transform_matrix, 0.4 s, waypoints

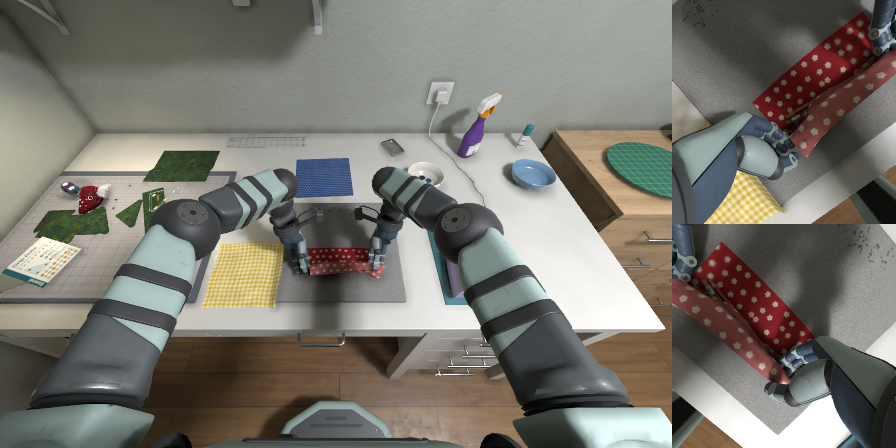R 497 -99 161, -80 16 -58, 59 3 -81, 19, tips 13 24 104, 18 55 105, 3 55 106, -10 55 102. L 486 81 160, -78 -24 -57, -59 -3 81, 7, tips 13 -32 102, 18 -50 104, 4 -55 104, -11 -52 102. Base. Head 0 52. Camera 132 0 815, 61 0 -79, 0 -100 0
right matrix: 0.111 0.590 -0.799 0.497 0.987 0.026 0.157 -0.099 0.113 -0.807 -0.580 0.161; gripper: 0.019; thumb: 0.013 0.024 0.104; index: 0.018 0.055 0.105; middle: 0.003 0.055 0.106; ring: -0.010 0.055 0.102
left matrix: 0.209 -0.586 -0.783 0.486 -0.970 -0.025 -0.240 0.081 0.121 0.810 -0.574 0.160; gripper: 0.007; thumb: 0.013 -0.032 0.102; index: 0.018 -0.050 0.104; middle: 0.004 -0.055 0.104; ring: -0.011 -0.052 0.102
base: 0.000 0.000 0.000
head: 0.001 0.907

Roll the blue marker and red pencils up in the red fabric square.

right matrix: 0.112 0.590 -0.800 0.498 0.987 0.026 0.157 -0.121 0.113 -0.807 -0.579 0.164; gripper: 0.017; thumb: 0.012 0.024 0.104; index: 0.018 0.053 0.105; middle: 0.003 0.055 0.105; ring: -0.010 0.054 0.102
left matrix: 0.209 -0.585 -0.783 0.485 -0.970 -0.025 -0.240 0.107 0.121 0.810 -0.573 0.163; gripper: 0.018; thumb: 0.013 -0.024 0.104; index: 0.018 -0.055 0.105; middle: 0.004 -0.055 0.105; ring: -0.011 -0.055 0.102
